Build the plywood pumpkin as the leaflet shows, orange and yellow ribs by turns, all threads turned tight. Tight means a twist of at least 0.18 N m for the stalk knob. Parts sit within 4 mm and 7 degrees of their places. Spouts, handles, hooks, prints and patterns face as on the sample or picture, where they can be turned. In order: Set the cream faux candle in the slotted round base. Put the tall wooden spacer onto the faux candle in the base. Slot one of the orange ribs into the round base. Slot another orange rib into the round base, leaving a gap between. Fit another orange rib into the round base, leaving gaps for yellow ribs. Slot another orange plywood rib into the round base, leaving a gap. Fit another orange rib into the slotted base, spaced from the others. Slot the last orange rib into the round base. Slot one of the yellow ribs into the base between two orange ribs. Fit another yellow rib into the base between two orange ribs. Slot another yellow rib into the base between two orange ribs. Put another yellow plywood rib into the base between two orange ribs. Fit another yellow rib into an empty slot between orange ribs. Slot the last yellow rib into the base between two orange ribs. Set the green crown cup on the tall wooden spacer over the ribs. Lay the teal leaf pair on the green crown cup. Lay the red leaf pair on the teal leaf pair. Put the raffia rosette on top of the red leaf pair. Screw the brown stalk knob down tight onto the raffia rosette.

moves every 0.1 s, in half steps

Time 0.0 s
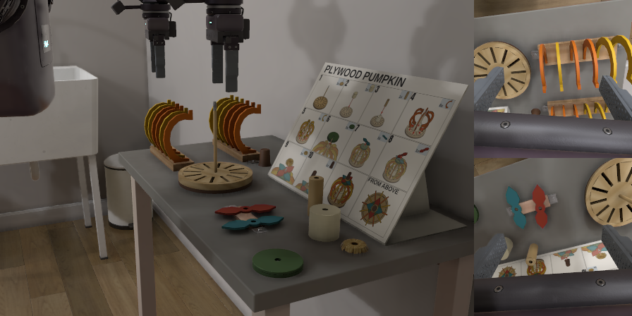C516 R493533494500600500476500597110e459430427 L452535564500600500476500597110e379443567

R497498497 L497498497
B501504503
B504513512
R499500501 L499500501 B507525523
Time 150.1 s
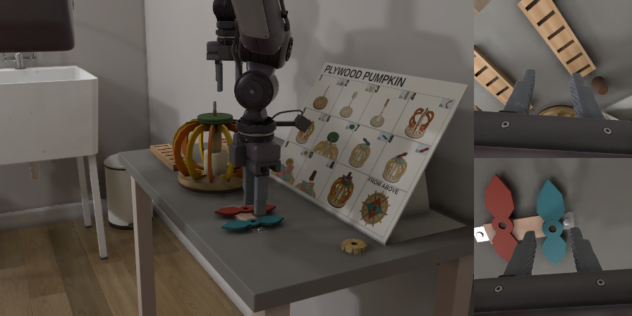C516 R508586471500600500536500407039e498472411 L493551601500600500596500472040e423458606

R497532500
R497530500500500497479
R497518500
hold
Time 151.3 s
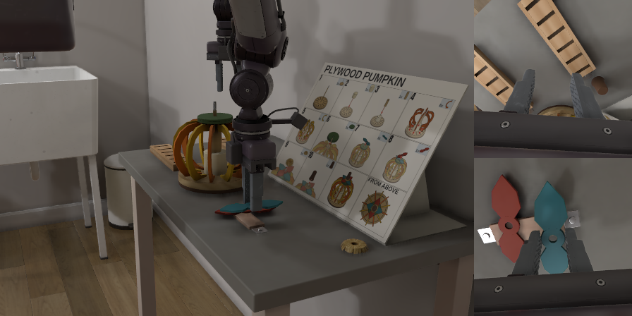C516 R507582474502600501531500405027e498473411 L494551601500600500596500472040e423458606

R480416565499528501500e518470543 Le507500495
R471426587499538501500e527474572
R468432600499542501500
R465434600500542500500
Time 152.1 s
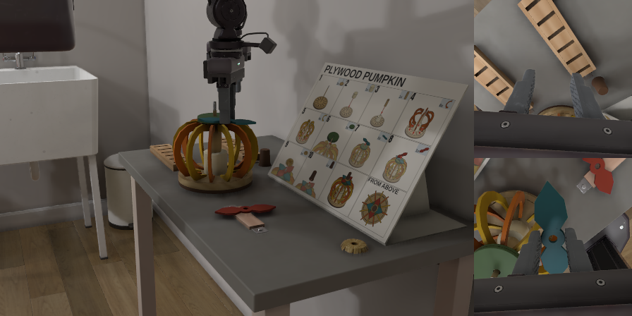C516 R494551515501600500471500404027e504456445 L493551601500600500596500472040e423458606

R469436595501542501500e478444595
R470442591501540501500e474456587
R475462574501532501500e478480571
R481484552500524500500e482492554
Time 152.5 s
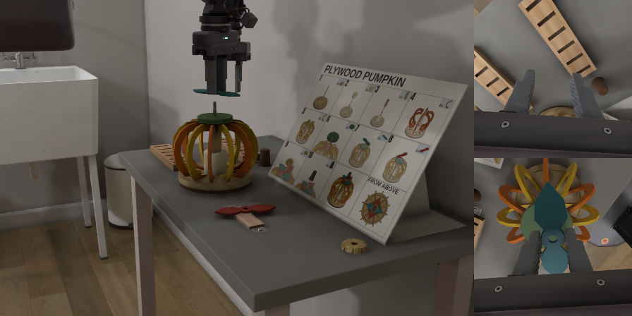C516 R488541534500600500446500416027e499447463 L493551601500600500596500472040e423458606

R490508526500514500500e487494536
R498524509501506501500e494502519
R500518500
hold
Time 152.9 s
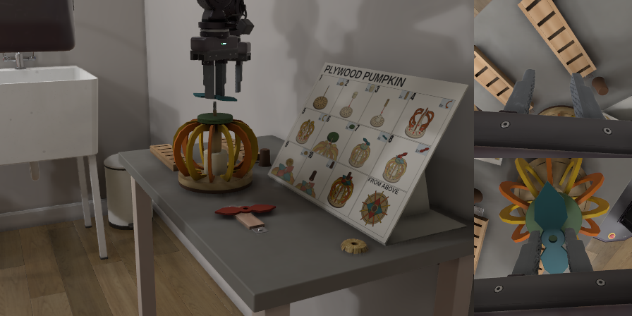C516 R487545536499600500442500418027e497446468 L493551601500600500596500472040e423458606

R498500496
hold
hold
hold
hold
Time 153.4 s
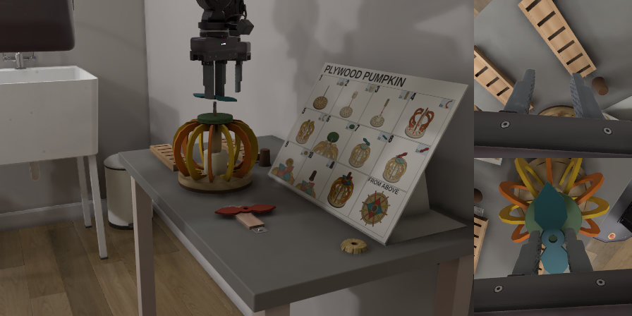C516 R487545536500600500443500418027e497446468 L493551601500600500596500472040e423458606

R500498494
hold
hold
hold
R500506497500500497500
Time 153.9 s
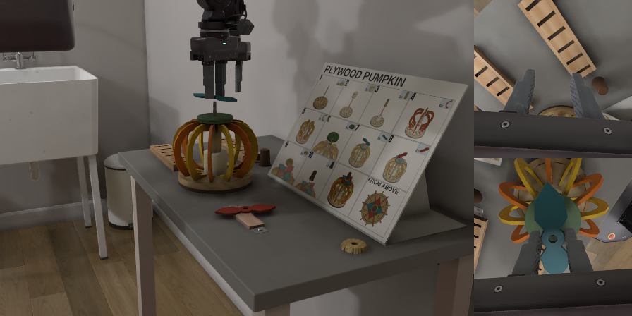C516 R487545536500600500443500418027e497446468 L493551601500600500596500472040e423458606

R500512497
R498518496
R500520497
R500528497
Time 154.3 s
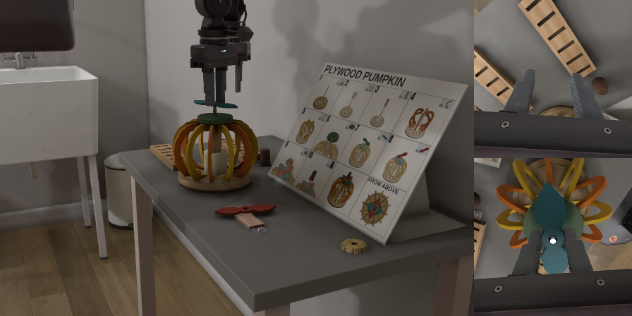C516 R487549536501600500443500418027e497448469 L493551601500600500596500472040e423458606

R497532497
R497526497
R500516497
R500508497
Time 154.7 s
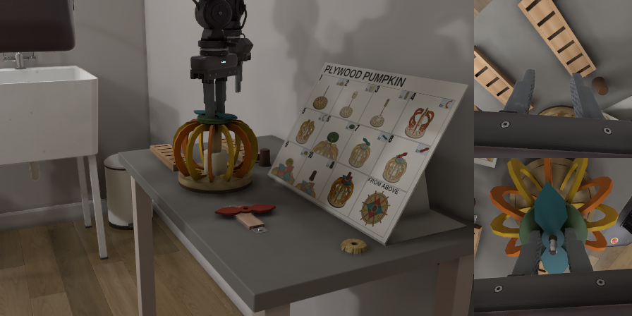C516 R487555536501600500443500418027e498452470 L493551601500600500596500472040e423458606

hold
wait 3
R498500496500500500511
hold
hold
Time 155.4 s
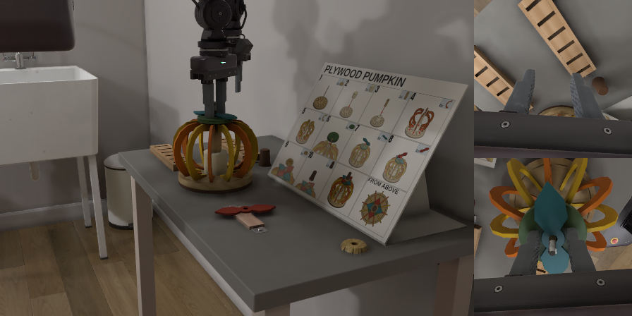C516 R487555536501600500443500418037e498452470 L493551601500600500596500472040e423458606

hold
hold
hold
R499490499
R499476499
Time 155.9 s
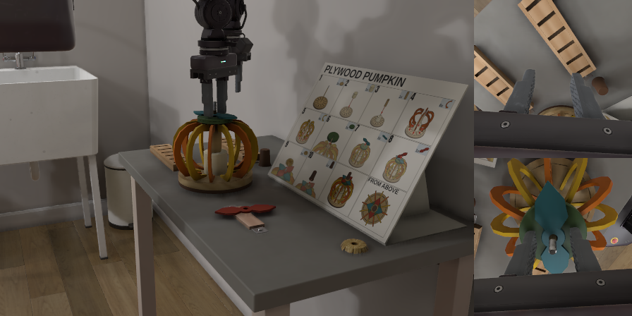C516 R487553536501600500443500418038e498452470 L493551601500600500596500472040e423458606

R500454497
R501432493
R503436481500492500500
R509464463500482500500e501470466
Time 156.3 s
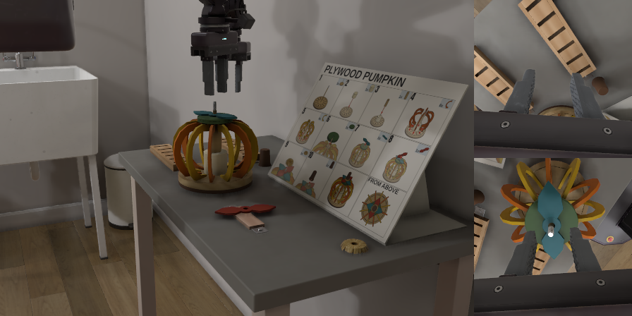C516 R488541534501600500446501416038e497445466 L493551601500600500596500472040e423458606

R517502438500472500500
R526534419499462501500
R531554407499456501500
R532562403499452501500
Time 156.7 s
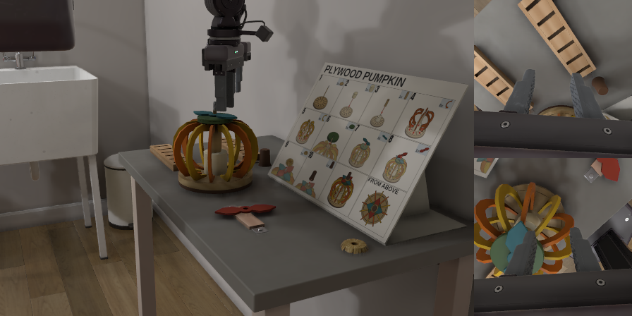C516 R494549516500600500473500404038e500445453 L493551601500600500596500472040e423458606

R532562400499450501500e509514436
R531562399500450500500e507526432
R528564405500452500500e510556419
R528570410499456501500e509576417
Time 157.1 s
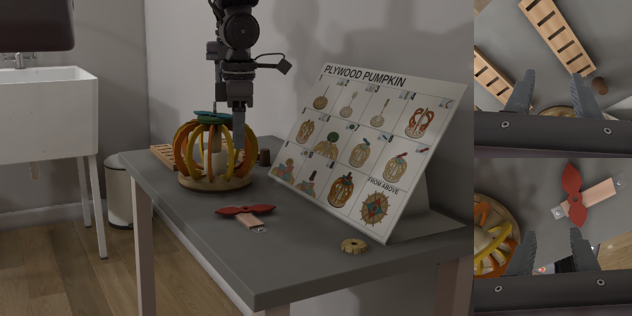C516 R501564495500600499510499400038e503452436 L493551601500600500596500472040e423458606

R524580428499464501500e505582437
R514590457500478500500e504580471
R503580481e504572493
R500554494e501552501 Le505510497
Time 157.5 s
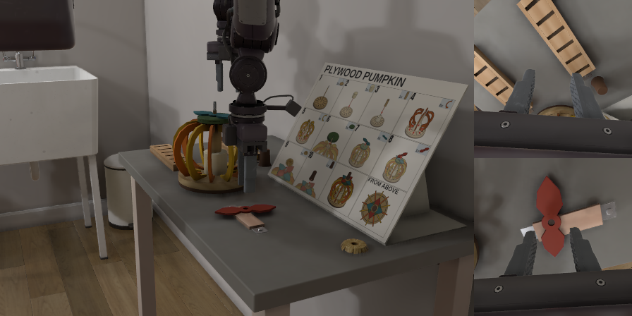C516 R504582486499600498523499403038e503469427 L494552601500600500596500472040e423458606

R497528500
R499508501
R499502499500498500500
hold
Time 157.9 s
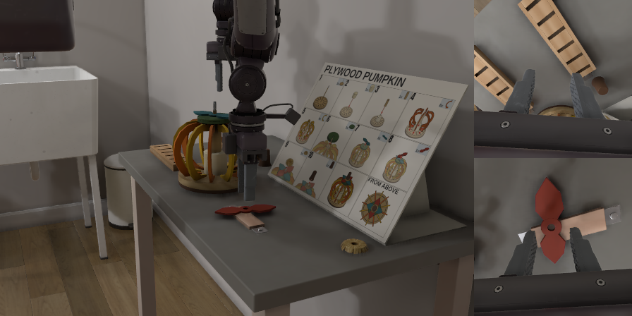C516 R504584487499600498524499403038e503472427 L493551601500600500596500472040e423459606

hold
R499512501503502497500
R499528501504502496500
R497534500503500497500
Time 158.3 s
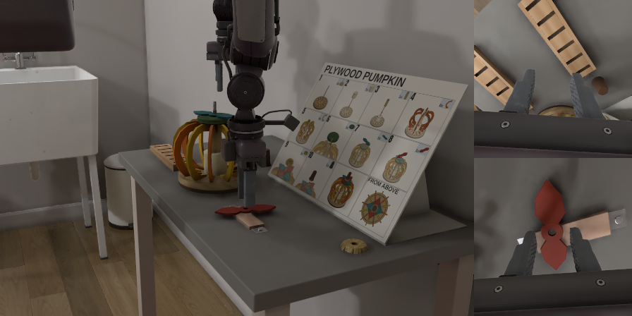C516 R504588487501600500523500403038e503474427 L493551601500600500596500472040e423459606

R497530500501498499480
R499518499
hold
R497498500
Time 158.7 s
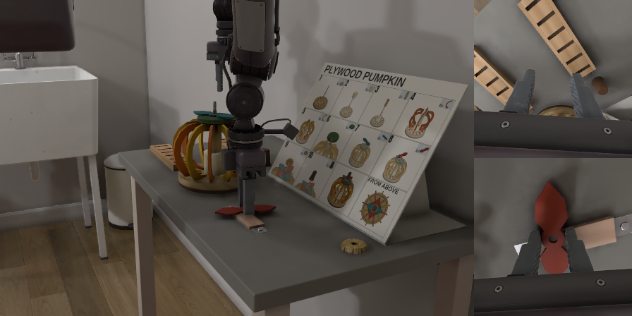C516 R504592487501600500524500403027e503476428 L493551601500600500596500472040e423459606

hold
hold
R499496499
R499482499
R497464500
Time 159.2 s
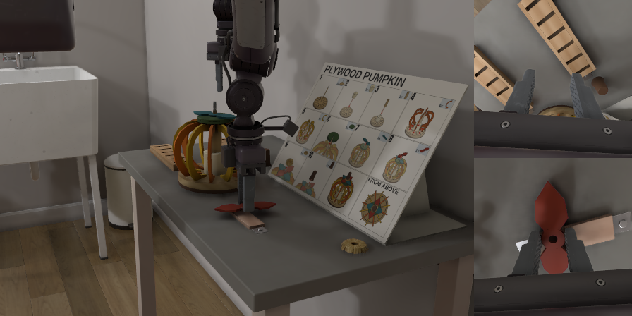C516 R504589487501600500524500403027e503476427 L493551601500600500596500472040e423459606

R495432506500498500500
R494404516500494500500
R489392530499488501500e502444513
R483392546499480501500
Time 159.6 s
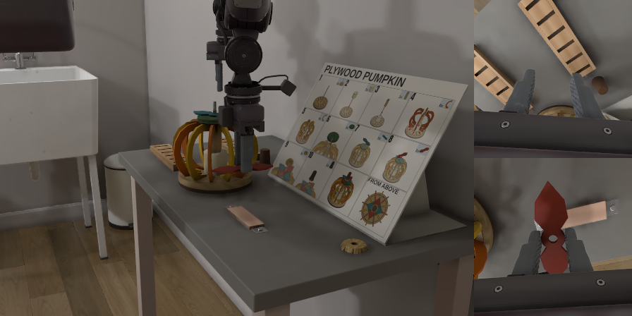C516 R502569492501600501530500405027e503466426 L493551601500600500596500472040e423459606

R476400567499472499500
R468414581497466500500
R465428594499460501500e503460593
R463442603499456501500e494444604
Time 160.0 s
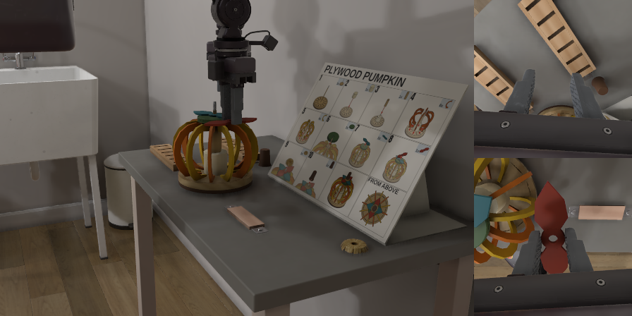C516 R497553508501600500552499414027e504456440 L493551601500600500596500472040e423459606

R461450607500454500500e483448613
R461456604501456501500e478466603
R467466588501462501500
R475476568501470501500
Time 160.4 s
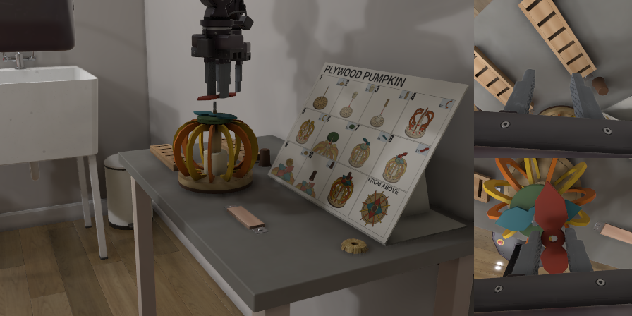C516 R488543532500600500578500438027e499447462 L493551601500600500596500472040e423458606

R485498538501482501500
R494514513
R499514501501498499500
hold
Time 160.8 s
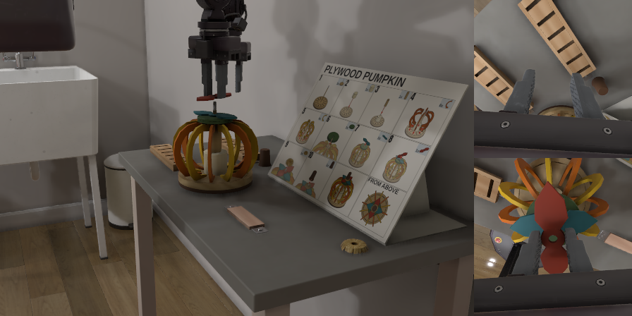C516 R487544536500600500582500442027e498448468 L493551601500600500596500472040e423458606

R498500496500500500500
hold
hold
R499504499501500501500
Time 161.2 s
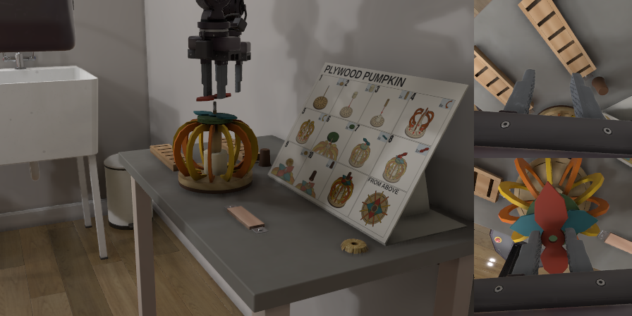C516 R487545536500600500582500443027e498448468 L493551601500600500596500472040e423458606

R500512500
R501516499
R500518497
R497522497
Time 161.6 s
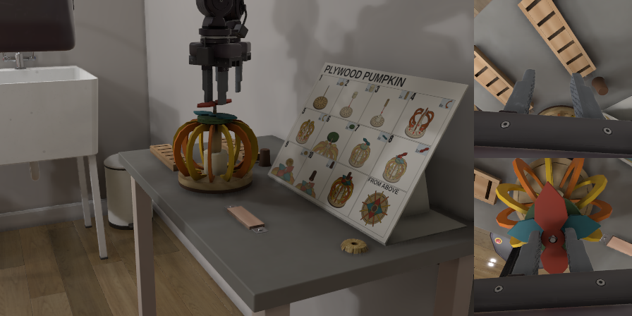C516 R487548536499600500582501442027e498450468 L493551601500600500596500472040e423458606

R497528497
R500524497
R500514497
R498506496
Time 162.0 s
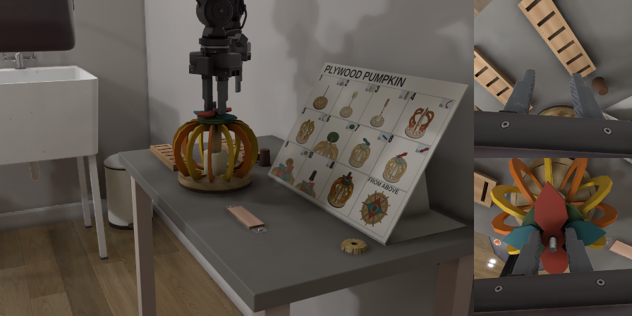C516 R487553536499600500582501443027e499453469 L493551601500600500596500472040e423458606

hold
hold
R499500499500500500511
hold
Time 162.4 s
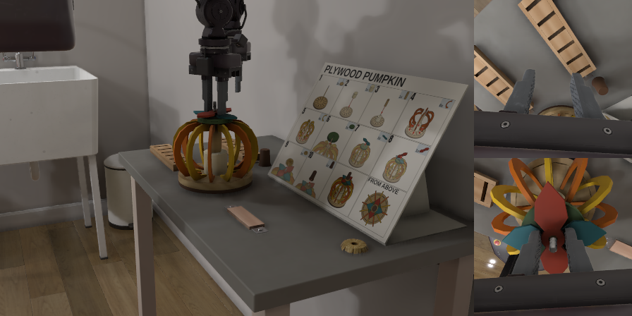C516 R487553536500600500582501443027e499453469 L493551601500600500596500472040e423458606

hold
hold
R500498497
R500486497
